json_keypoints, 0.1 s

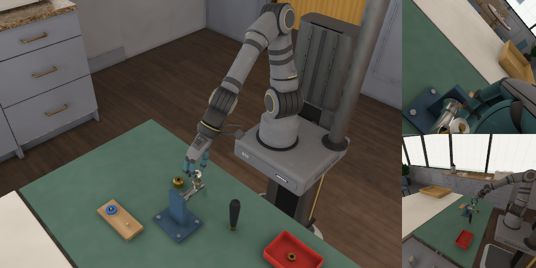R 444 -9 156, 0 0 -100, 100 -3 0, 16, tips 13 24 104, 20 52 105, 5 52 105. Base. Camera 943 516 899, -54 -55 -64, -72 70 0
{"arm": {"points": [444.0, -8.5, 276.5, 426.6, -8.2, 156.4, 462.1, -9.2, 156.5], "thumb": [12.5, 23.9, 104.2], "index": [20.0, 51.6, 105.1], "middle": [5.1, 52.5, 105.3]}, "base": [0.0, 0.0, 0.000]}

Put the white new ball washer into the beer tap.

{"arm": {"points": [444.7, -8.2, 269.4, 435.0, -8.0, 149.3, 455.5, -8.6, 149.4], "thumb": [13.1, 36.6, 100.9], "index": [19.1, 46.7, 103.5], "middle": [4.9, 45.7, 103.2]}, "base": [0.1, -0.2, 0.000]}
